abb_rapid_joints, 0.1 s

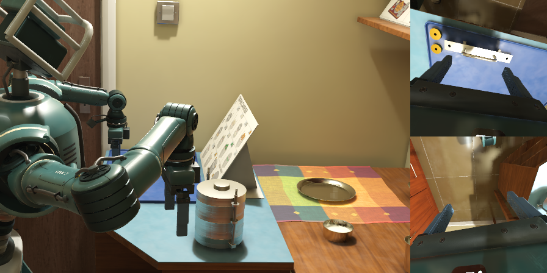R joints 122 68 -101 128 -70 97 -120, 332 -259 275, 1 1 -100, 0 100 1, 110. L joints 91 101 -102 100 88 -79 -11, 305 559 101, 0 0 -100, 19 98 0, 103. Torso joints 375. Base. Camera 91 -1306 797, 26 92 -31, 97 -26 5
T_ROB_R: MoveAbsJ [121.6,67.8,-101.1,127.8,-69.6,96.7,-119.9], vmax, fine, tool0;
T_ROB_R: g_MoveTo 110.0;
T_ROB_L: MoveAbsJ [91.5,100.9,-102.2,100.4,87.6,-79.4,-10.9], vmax, fine, tool0;
T_ROB_L: g_MoveTo 103.1;
Set_torso [375.5];
Set_base [0.0,0.0,0.0];

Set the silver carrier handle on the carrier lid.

T_ROB_L: MoveAbsJ [91.0,100.8,-102.5,99.8,87.7,-79.0,-11.1], vmax, fine, tool0;
Set_base [-0.1,0.2,0.0];
